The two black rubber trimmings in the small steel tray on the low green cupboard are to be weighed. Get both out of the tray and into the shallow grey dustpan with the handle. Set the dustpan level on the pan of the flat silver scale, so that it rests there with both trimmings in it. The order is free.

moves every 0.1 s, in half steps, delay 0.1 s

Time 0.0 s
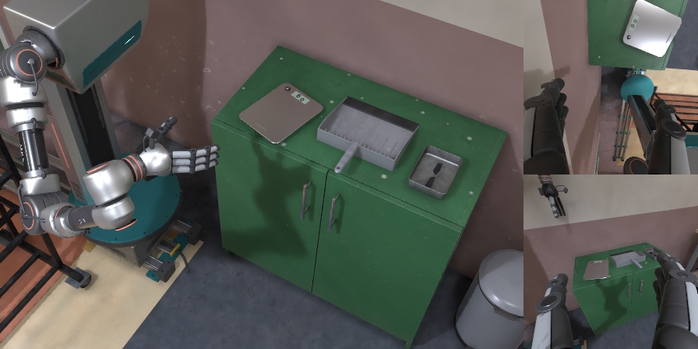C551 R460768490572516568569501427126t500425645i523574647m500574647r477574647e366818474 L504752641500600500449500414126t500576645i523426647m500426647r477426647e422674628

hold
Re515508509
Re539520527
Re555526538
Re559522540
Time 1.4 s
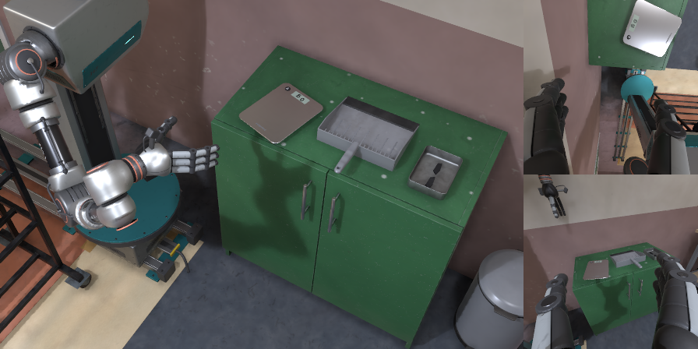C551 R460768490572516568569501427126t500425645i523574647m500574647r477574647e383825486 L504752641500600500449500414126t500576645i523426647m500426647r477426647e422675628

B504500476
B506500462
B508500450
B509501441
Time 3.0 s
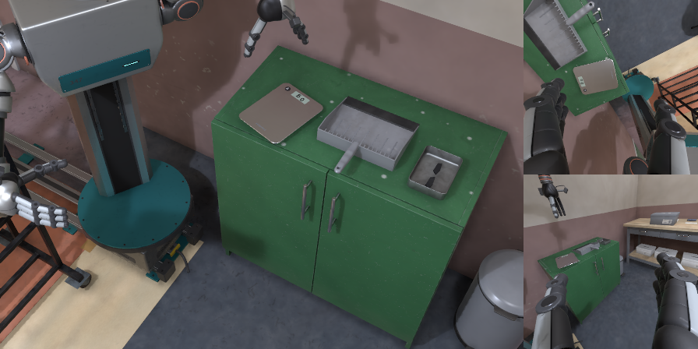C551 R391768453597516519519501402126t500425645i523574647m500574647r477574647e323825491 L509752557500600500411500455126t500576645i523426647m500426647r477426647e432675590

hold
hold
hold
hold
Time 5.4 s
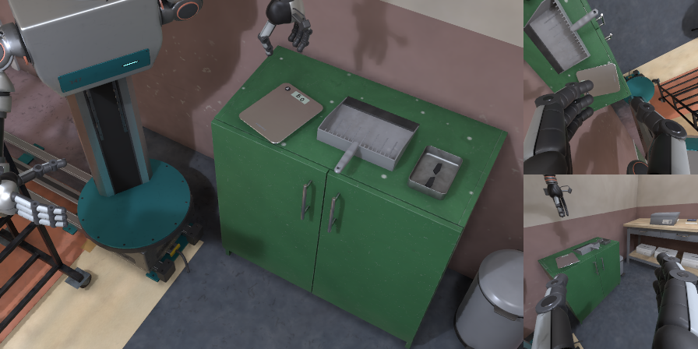C551 R391768453597516519519501402126t500425645i523574647m500574647r477574647e324825491 L515752555501600501411501454055t500540645i523467647m500467647r477467647e439675586

L544516509512496482500t500494499i500502499m500502499r500502499e515502490
L561520513515496476500t500499500i500498500m500498500r500498500e520506483
L575522516517496468500i500498500m500498500r500498500e521510477
L589522516518496462500e525512472
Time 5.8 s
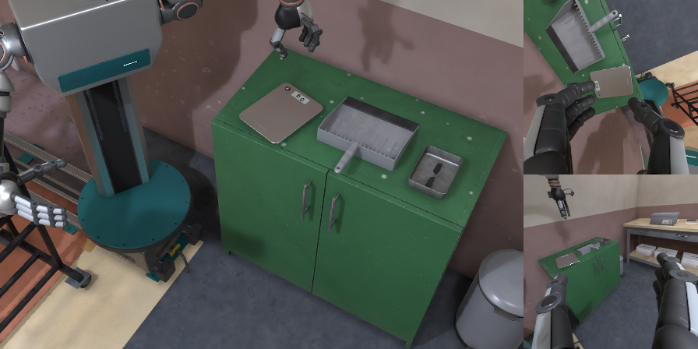C551 R391768453597516519519501402126t500425645i523574647m500574647r477574647e324825491 L527756558516598511414519452048t500535645i523469646m500469646r477469646e443676583

L601518513518498455500e529516467
L611514507520504449500e531520463
L619510497517510446500e533524459
L621506481514518444500e537526457
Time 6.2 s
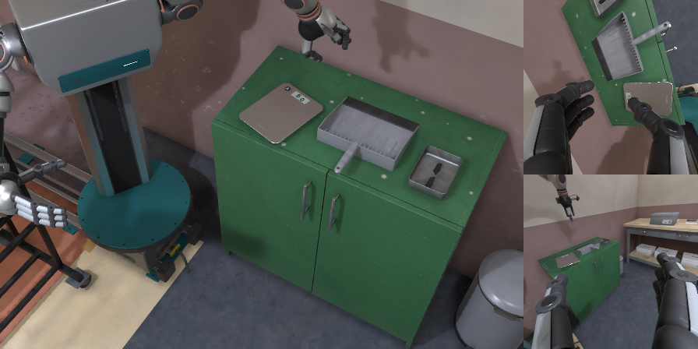C551 R391768453597516519519501402126t500425645i523574647m500574647r477574647e324825491 L551760560548585523426553458050t500535645i523467646m500467646r477467646e451681575

L618502462510526441500e539530453
L610506441505536445500e541536452
L597514421500546452500e542542451
L577526402496556460500e542548451
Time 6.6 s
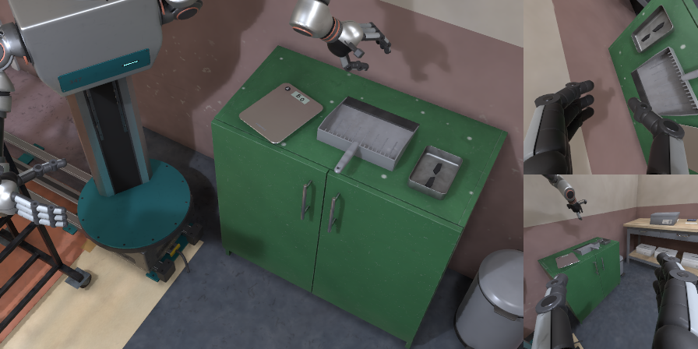C551 R391768453597516519519501402126t500425645i523574647m500574647r477574647e324825491 L574760552578561516444579473050t500535645i523467646m500467646r477467646e459686568

L553542387492564472500e543552453
L524562379490568485500e543556453
L496582383488572500500e544558455
L475590395485572514500e547558462
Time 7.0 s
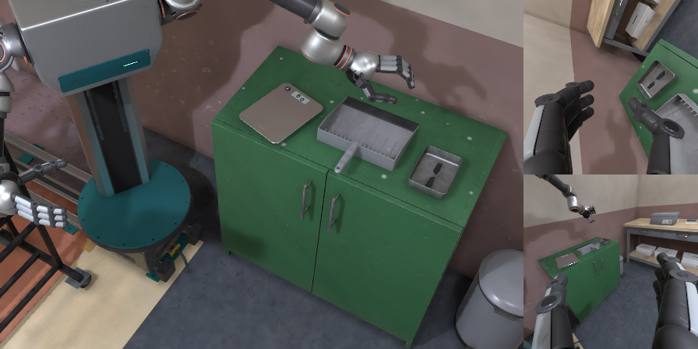C551 R391768453597516519519501402126t500425645i523574647m500574647r477574647e324825491 L587769527587543475454588492050t500535645i523467646m500467646r477467646e469696559

L467580416481568526500e558554479
L470560439478562533500e567546497
L470548465481556541500e574544507
L469544489483548547500e575544513
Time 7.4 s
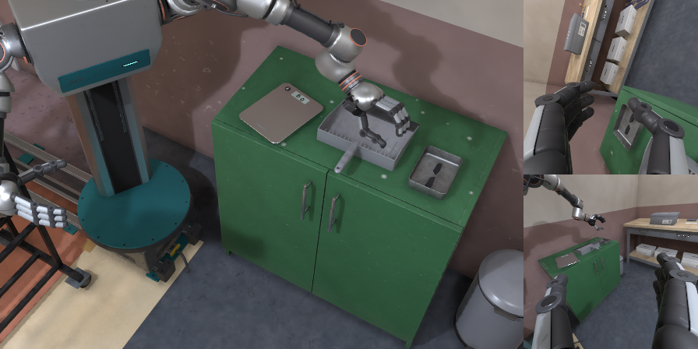C551 R391768453597516519519501402126t500425645i523574647m500574647r477574647e324825491 L579787506549549428437577510050t500535645i523467646m500467646r477467646e485711554

L469542511488542551500e577544519
L470538531494538554500e573546524
L469536548500534552500e567546526
L470532557505530549500e560542526
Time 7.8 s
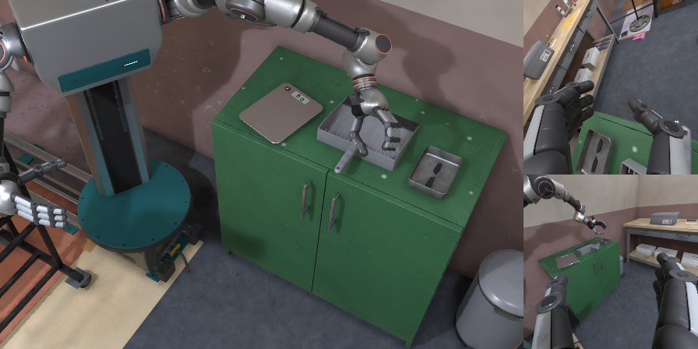C551 R391768453597516519519501402126t500425645i523574647m500574647r477574647e324825491 L572795508510554416419554525050t500535645i523467646m500467646r477467646e497718557

L473524561509524547500e551538524
L476518563511520543500
L480514561511518536500
L483510554512514530500
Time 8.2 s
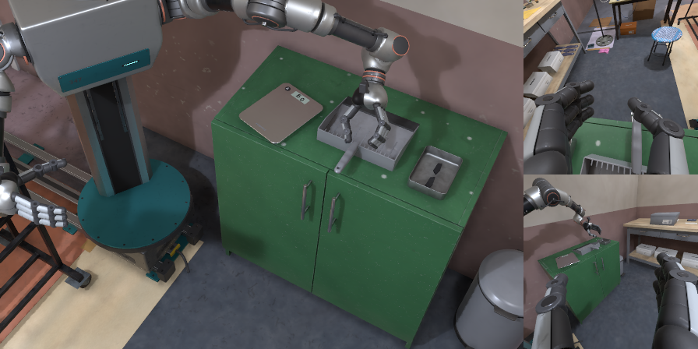C551 R391768453597516519519501402126t500425645i523574647m500574647r477574647e324825491 L565801521476556421412521543050t500535645i523467646m500467646r477467646e508726562

L487506542511510524500
L491504530506508517500
L495504518504504509500
L498502508
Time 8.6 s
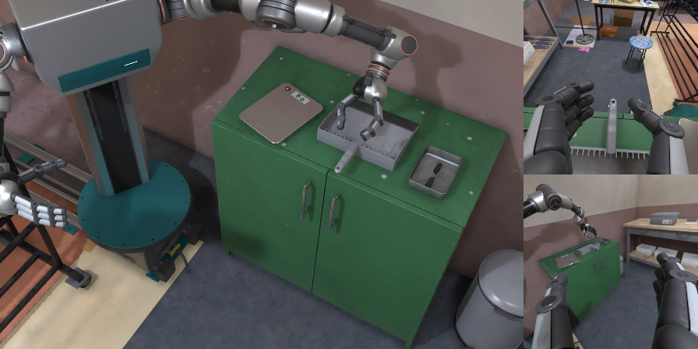C551 R391768453597516519519501402126t500425645i523574647m500574647r477574647e324825491 L562802531459556428414502551050t500535645i523467646m500467646r477467646e513730566

hold
hold
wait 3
L498498501
hold
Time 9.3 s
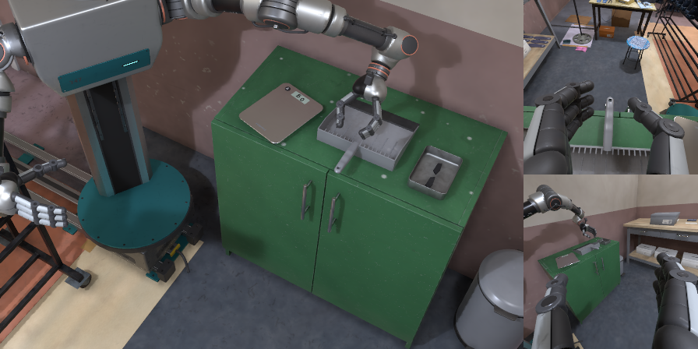C551 R391768453597516519519501402126t500425645i523574647m500574647r477574647e324825491 L561802532458556428414500551050t500535645i523467646m500467646r477467646e513730566

hold
hold
L500524500
L499552498501502502500
L501576497
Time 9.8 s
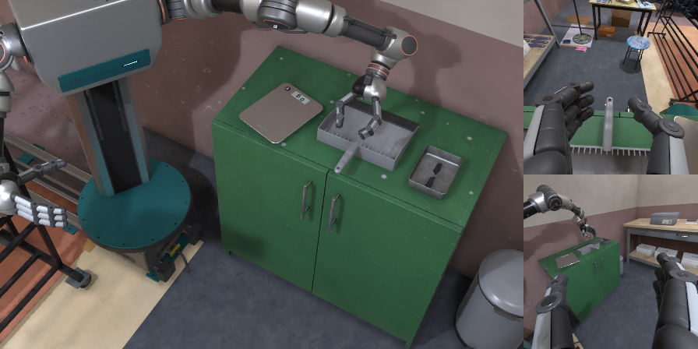C551 R391768453597516519519501402126t500425645i523574647m500574647r477574647e324825491 L561806532458556429414500551050t500535645i523467646m500467646r477467646e514734565

L502592499
L501588502
L499576503
L498558501e510536505
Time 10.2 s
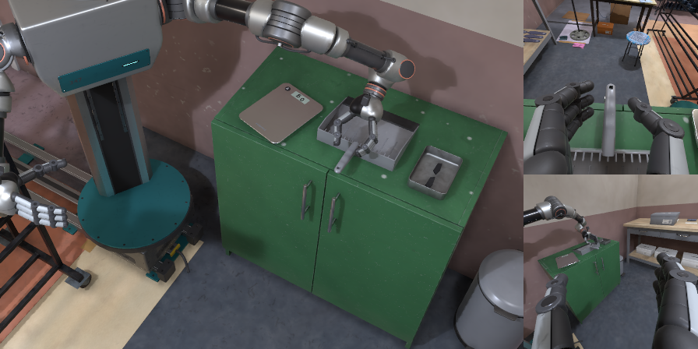C551 R391768453597516519519501402126t500425645i523574647m500574647r477574647e324825491 L561825532457556429415499552050t500535645i523467646m500467646r477467646e518748565

L500542500
L500522500
hold
hold
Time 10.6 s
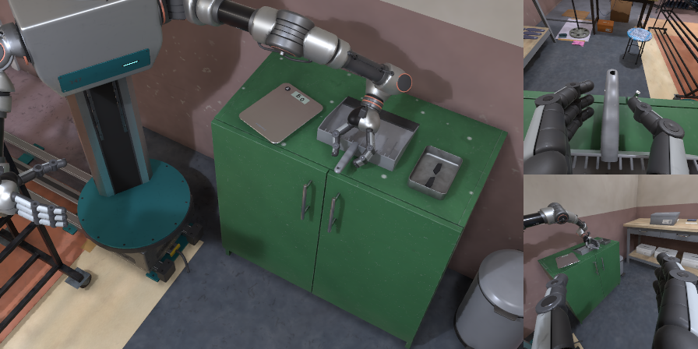C551 R391768453597516519519501402126t500425645i523574647m500574647r477574647e324825491 L561833532457556429414500552050t500535645i523467646m500467646r477467646e519752565

hold
Lt500495500i500505500m500505500r500505500
hold
Lt500495500i500505500m500505500r500505500
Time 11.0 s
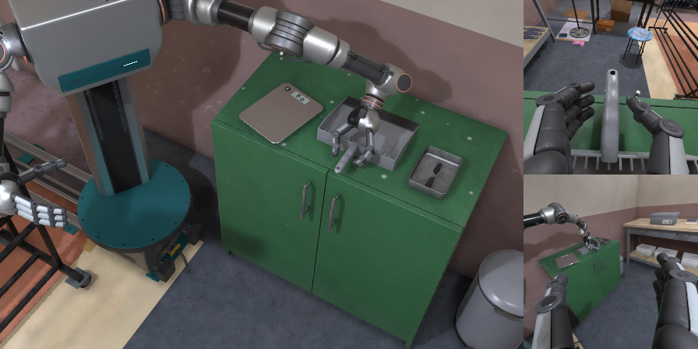C551 R391768453597516519519501402126t500425645i523574647m500574647r477574647e324825491 L561832532457556429414500552044t500532645i523470647m500470647r477470647e519751565

Lt500495500i500505500m500505500r500505500
Lt500495500i500505500m500505500r500505500
Lt500495500i500505500m500505500r500505500
Lt500495500i500505500m500505500r500505500
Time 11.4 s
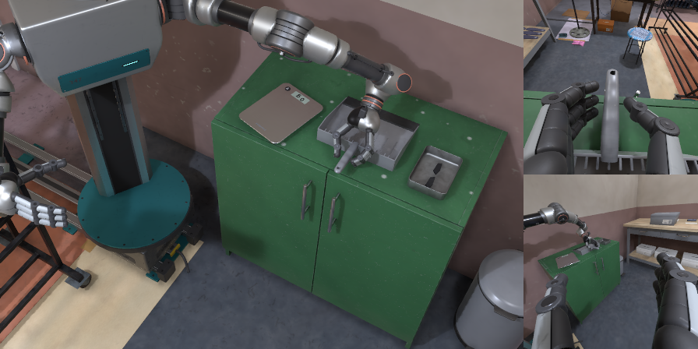C551 R391768453597516519519501402126t500425645i523574647m500574647r477574647e324825491 L561832532457556429414500552035t500528645i523475646m500475646r477475646e519751565

Lt500495500i500505500m500505500r500505500
Lt500495500i500505500m500505500r500505500
Lt500495500i500505500m500505500r500505500
Lt500495500i500505500m500505500r500505500
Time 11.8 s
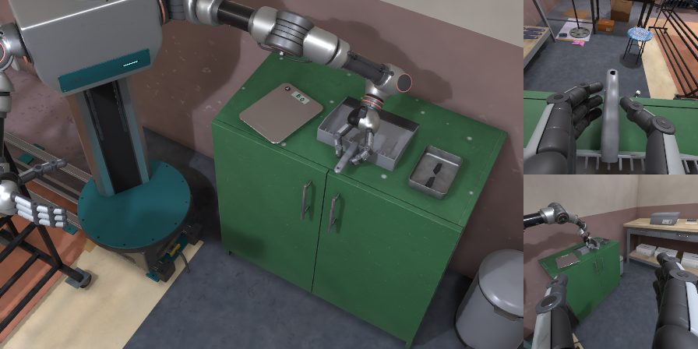C551 R391768453597516519519501402126t500425645i523574647m500574647r477574647e324825491 L561832532457556429414500552022t500522645i523482646m500482646r477482646e519751565

Lt500495500i500505500m500505500r500505500
Lt500500499i500505500m500501500r500505500
Li500505500m500500499r500505500
Li500505500r500500499
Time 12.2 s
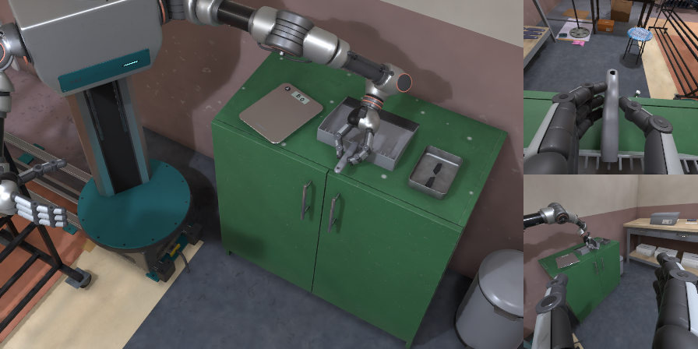C551 R391768453597516519519501402126t500425645i523574647m500574647r477574647e324825491 L561832532457556429414500552020t500521645i523487647m500483647r477486647e519751565

Li500505500r500499500
Lt500501500i500505500
Lt500495499i500503499m500502500r500504499
Lt500483494i500508496m500508498r500510497
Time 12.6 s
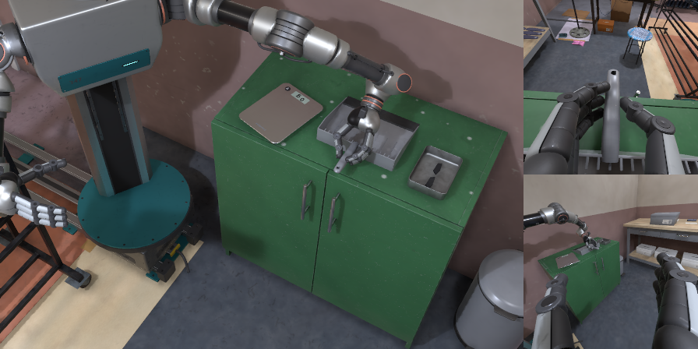C551 R391768453597516519519501402126t500425645i523574647m500574647r477574647e324825491 L561832532457556429414500552021t500522645i523490647m500483646r477486647e519751565

Lt500474488i500513493m500513495r500515494
L500490500502500499500i500514493r500513495
L500470500505500497500t500474487i500517492m500513495r500513494
L500458500508500495500t500474487
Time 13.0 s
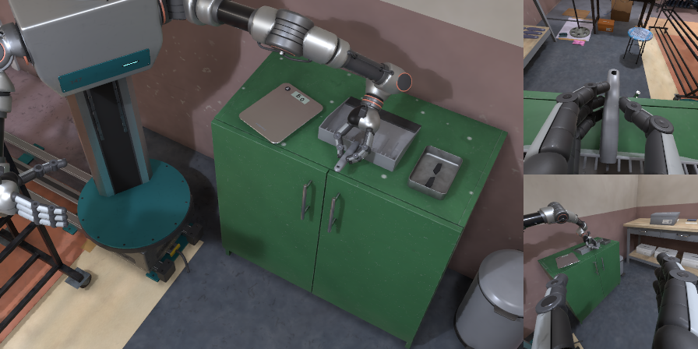C551 R391768453597516519519501402126t500425645i523574647m500574647r477574647e324825491 L561830532458557430414500551016t500519644i523490647m500485646r477488647e518749564

L499458498507500496500i500517492m500514495r500514493
L499464498r500515493
L501468502503500498500
L501474502
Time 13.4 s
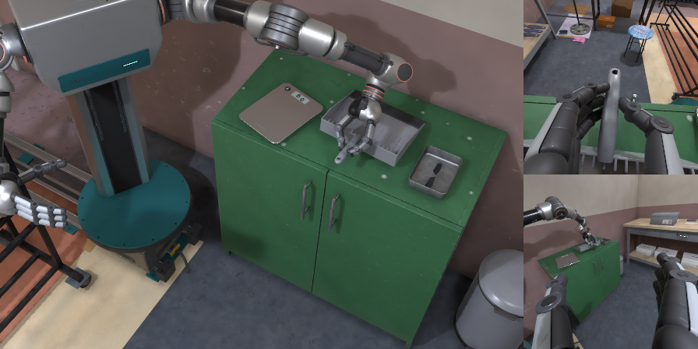C551 R391768453597516519519501402126t500425645i523574647m500574647r477574647e324825491 L561822532459560431414500551016t500518643i523490647m500485646r477488647e515743563

hold
hold
hold
hold
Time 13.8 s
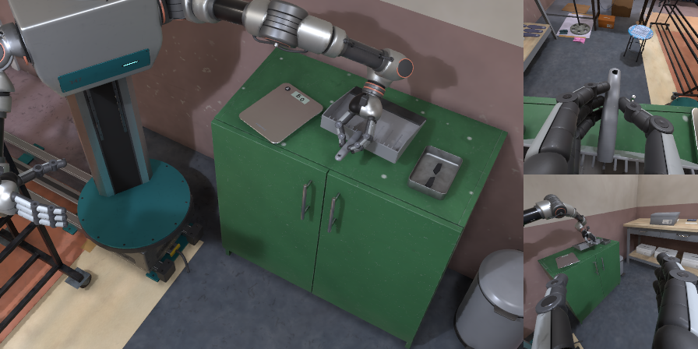C551 R391768453597516519519501402126t500425645i523574647m500574647r477574647e324825491 L561820532459560431414500551016t500518643i523490647m500485646r477488647e515742562

L474498512502510496500
L446498523504518495500e477480479
L425498532504524495500t500475488m500515494r500516492e470474476
L412498538503528498500
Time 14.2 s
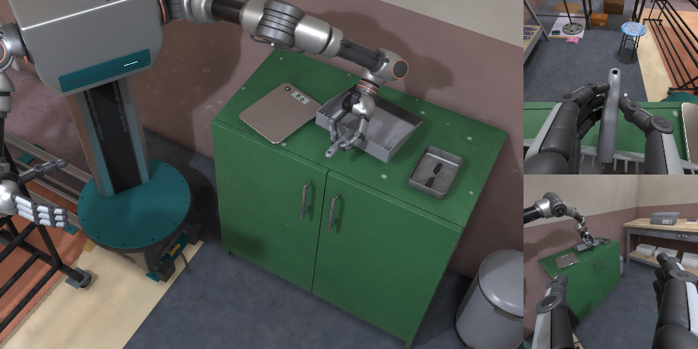C551 R391768453597516519519501402126t500425645i523574647m500574647r477574647e324825491 L553820535454561436419501559016t500518643i523490647m500485646r477488647e513740560

L409498540503530498500
L410498541503532498500
L408500543503532498500
L407500544502532499500e462490470
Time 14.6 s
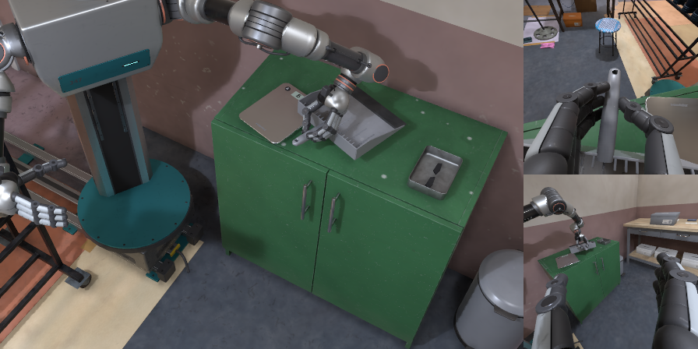C551 R391768453597516519519501402126t500425645i523574647m500574647r477574647e324825491 L533820545442562447434502575016t500518643i523490647m500485646r477488647e504736553

L409498547502534499500
L412498548503534501500
L412500548503534501500
L412500548502534499500
